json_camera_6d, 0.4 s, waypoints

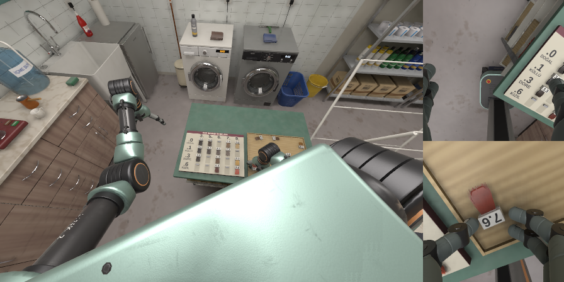R 258 167 830, 1 50 87, 87 43 -25, 34, tips 0 -26 145, 12 25 147, -12 25 147. L -313 -66 705, 0 50 87, 91 -35 20, 126, tips 0 75 145, 12 -74 147, -12 -74 147. Base. Head -24 60. Camera 830, 0 -50 -87
{"right": {"position": [0.258, 0.167, 0.830], "rotation": [0.496, -0.755, 0.429, 0.868, 0.426, -0.254], "gripper": 0.034, "thumb": [0.000, -0.026, 0.145], "index": [0.012, 0.025, 0.147], "middle": [-0.012, 0.025, 0.147]}, "left": {"position": [-0.313, -0.066, 0.705], "rotation": [-0.408, -0.790, 0.457, 0.913, -0.354, 0.204], "gripper": 0.126, "thumb": [0.000, 0.075, 0.145], "index": [0.012, -0.074, 0.147], "middle": [-0.012, -0.074, 0.147]}, "base": [0.000, 0.000, 0.000], "head": [-0.419, 1.048]}

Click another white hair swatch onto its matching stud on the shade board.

{"right": {"position": [0.257, 0.168, 0.832], "rotation": [0.491, -0.754, 0.437, 0.871, 0.423, -0.250], "gripper": 0.033, "thumb": [0.000, -0.024, 0.145], "index": [0.012, 0.023, 0.147], "middle": [-0.012, 0.024, 0.147]}, "left": {"position": [-0.313, -0.066, 0.704], "rotation": [-0.408, -0.791, 0.455, 0.913, -0.354, 0.203], "gripper": 0.126, "thumb": [0.000, 0.075, 0.145], "index": [0.012, -0.074, 0.147], "middle": [-0.012, -0.074, 0.147]}, "base": [0.000, -0.001, 0.000], "head": [-0.419, 1.048]}
